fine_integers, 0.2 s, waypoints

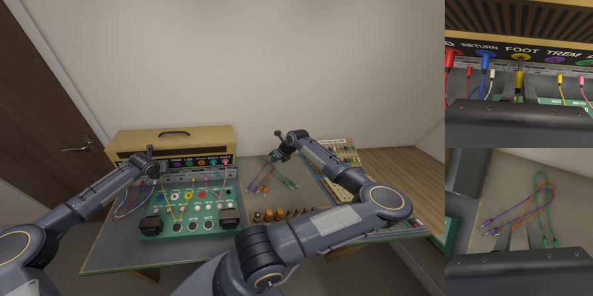R 289 -626 176, 34 -8 -94, -22 -97 0, 28. L 614 -138 169, 45 -31 -84, -57 -82 0, 13. Base. Head -40 41. Camera 37 -57 759, 58 -48 -66, -64 -77 0
28916,-62650,17642,30351,-3454,5464,2758,61353,-13811,16871,27292,-8507,8086,1259,0,0,0,-6979,7154

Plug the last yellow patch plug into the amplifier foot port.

28924,-62652,17630,30354,-3453,5463,2758,62440,-14608,16970,27286,-8499,8106,0,19,-9,-1,-6974,7154
